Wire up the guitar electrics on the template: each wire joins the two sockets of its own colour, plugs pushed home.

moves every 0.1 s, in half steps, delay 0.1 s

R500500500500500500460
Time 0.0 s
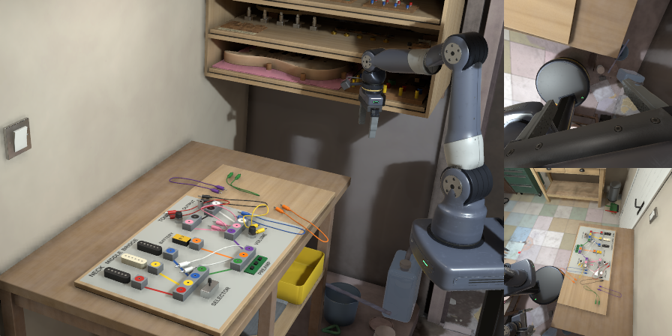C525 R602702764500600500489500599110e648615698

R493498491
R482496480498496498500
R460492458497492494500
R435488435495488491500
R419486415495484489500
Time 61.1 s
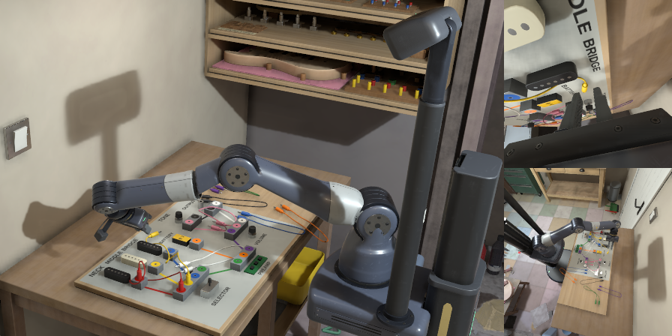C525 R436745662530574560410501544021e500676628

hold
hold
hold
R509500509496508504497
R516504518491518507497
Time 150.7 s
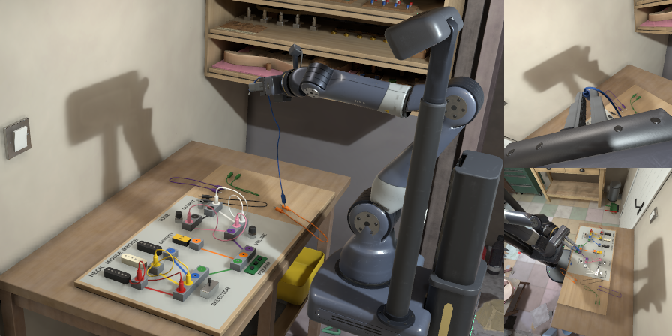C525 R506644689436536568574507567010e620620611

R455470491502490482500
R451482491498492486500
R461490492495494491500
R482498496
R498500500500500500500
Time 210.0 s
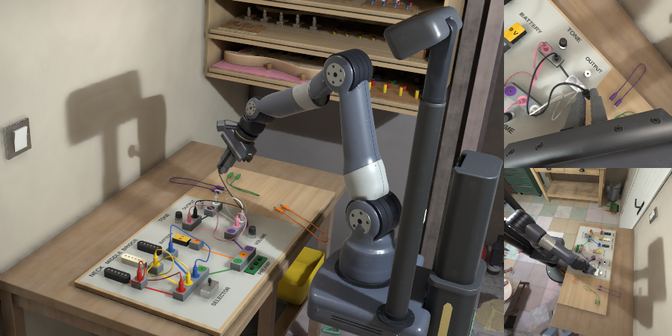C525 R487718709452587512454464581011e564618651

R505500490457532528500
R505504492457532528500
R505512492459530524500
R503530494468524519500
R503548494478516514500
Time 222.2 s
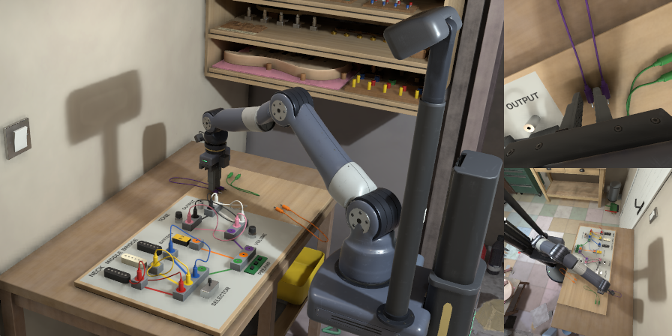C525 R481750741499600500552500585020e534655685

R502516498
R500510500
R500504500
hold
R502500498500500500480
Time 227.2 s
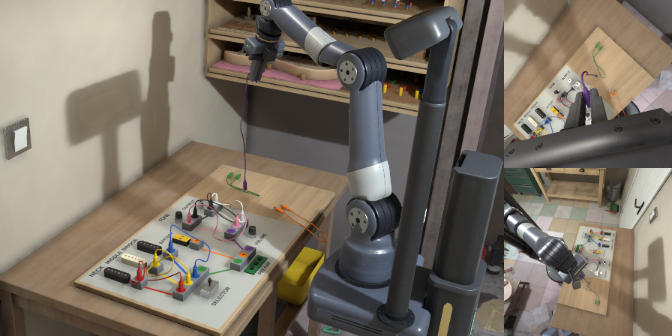C525 R508651726479595523583504556011e571616647

hold
hold
hold
hold
hold
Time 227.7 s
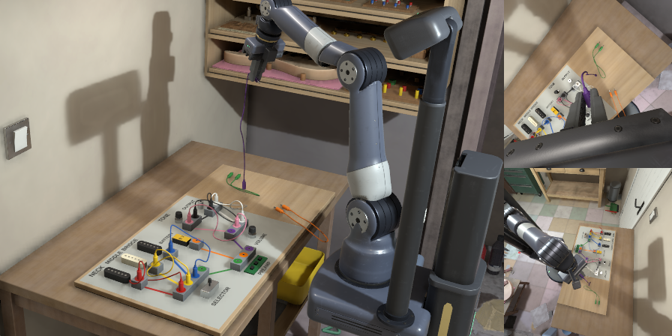C525 R508651726479595523583504556011e571616647

hold
hold
hold
hold
hold
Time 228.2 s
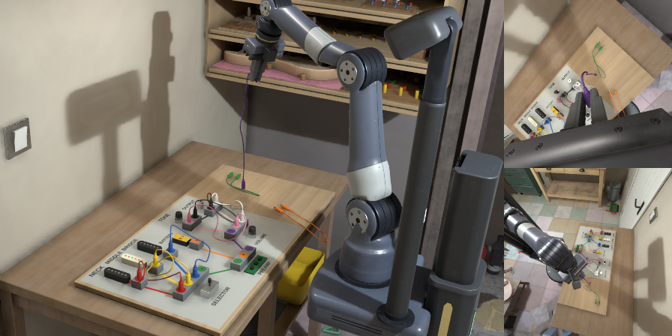C525 R508651726479595523583504556011e571616647

hold
hold
hold
hold
hold
R502522498
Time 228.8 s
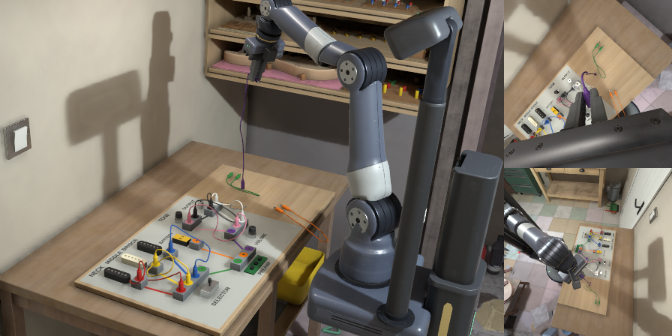C525 R508651726479595523583504556011e571616647

R505546494
R508554483498504498500
R512550465494510497500
R518542442490516497500
R524532424488520495500
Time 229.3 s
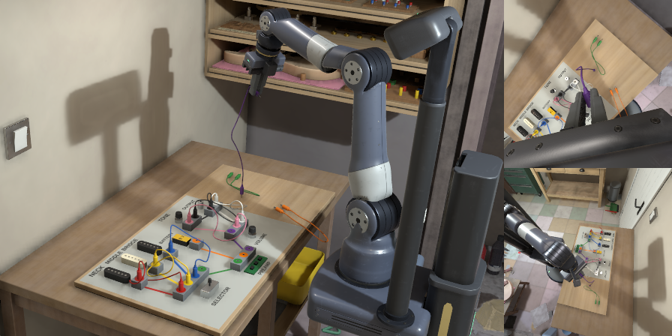C525 R509662722481596522585504553011e574615643

R529530413487524493500
R530532411485526492500
R527532416485524494500
R524536426487520495500
R520548440490516497500
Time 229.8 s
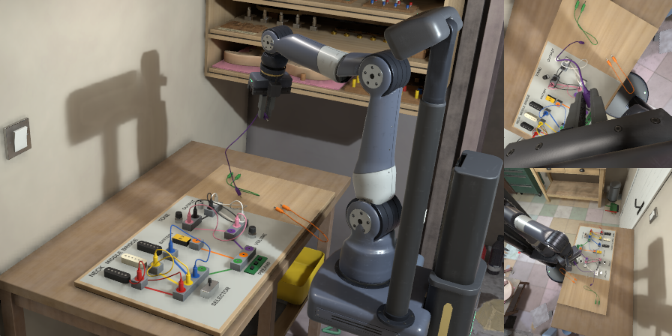C525 R516672699491599513595504532011e583613632

R515562453492512497500
R512576463494508499500
R509588469496508502500
R511594469496508500500
R510592467496508500500
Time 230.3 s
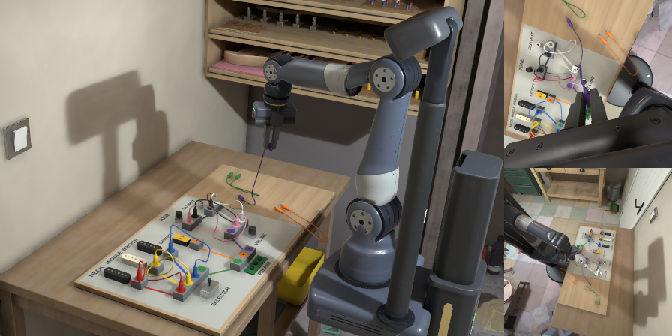C525 R520691686494600507598504520011e587612628

R510594467496508500500
R512594467496508498500
R511592469494508497500
R509592469494508497500
R509592471494506495500
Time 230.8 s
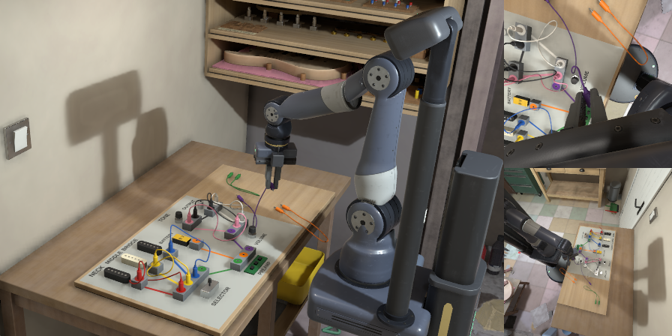C525 R523717677496600504599503512011e583612631

R509588475494504495500
R506580485496504498500
R503576492
R502568498
R502560500
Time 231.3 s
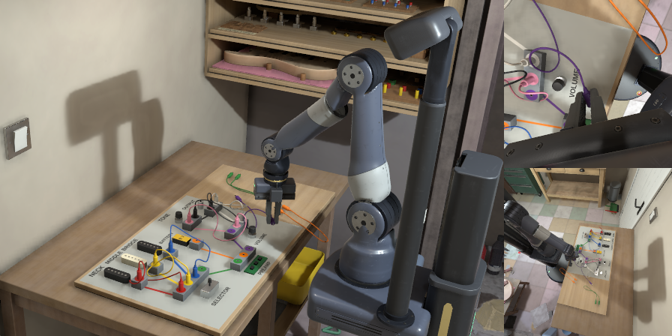C525 R525741671500600500600500508011e568615641

R500542500
R500526500
R502518500
R502516500500500500510
R502510500500500500506
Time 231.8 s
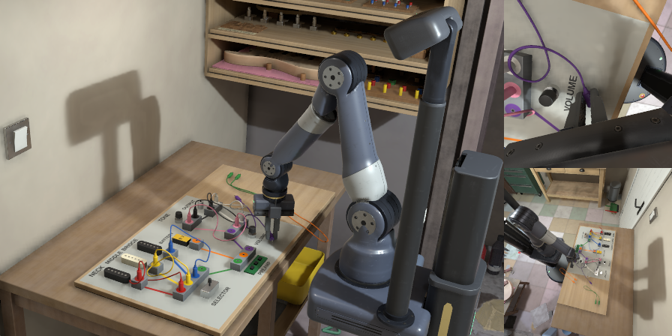C525 R525752671500600500600500508011e560619647

R500502500
hold
R500498500498500500500
R502498500494500499500
R502498502488500499500
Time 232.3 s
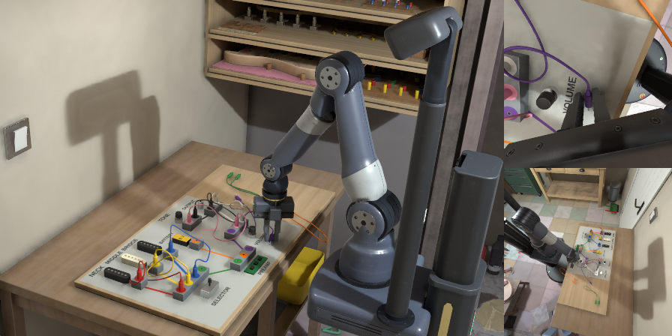C525 R525753671500600500600500508017e558619648

R502498502476500497500
R500496502464500498500
R500494502456500497500
R500494500452500495500
R500494500452500495500
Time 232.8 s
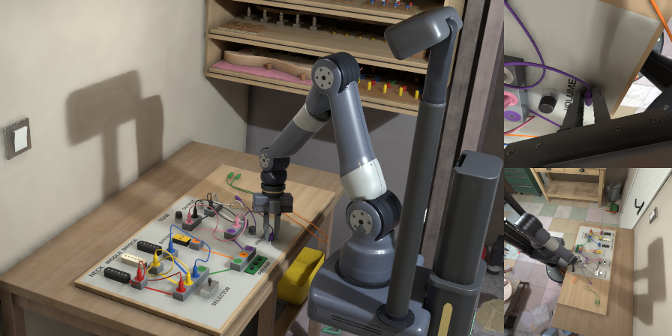C525 R525752671502596474600500508017e556622657

R502494500452500497500
R502496500454502497500
R502498500460500498500
R502498498472500497500
R500498498482500498500
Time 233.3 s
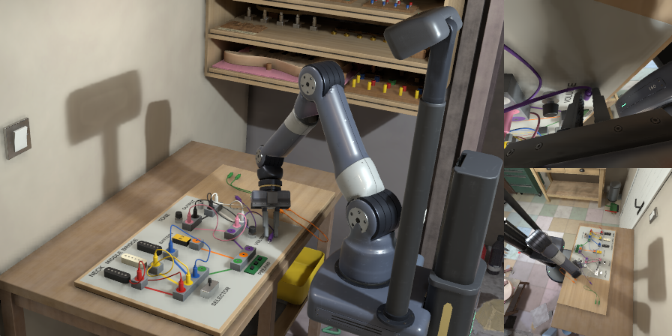C525 R525751671505576436600500508017e550634674

hold
R502500500498500500500
hold
hold
hold
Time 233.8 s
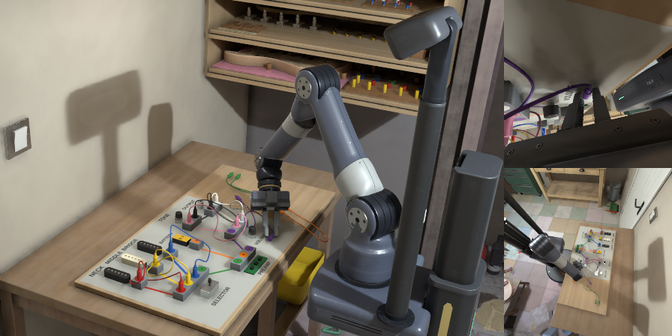C525 R525751671505571429600500507017e549637677

hold
hold
hold
hold
hold
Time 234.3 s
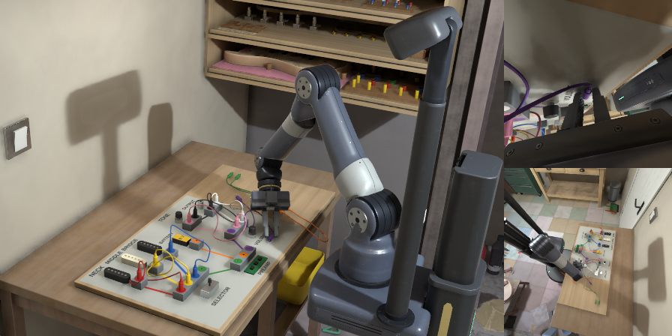C525 R525751671505571430600500507017e549637677

hold
hold
hold
hold
hold
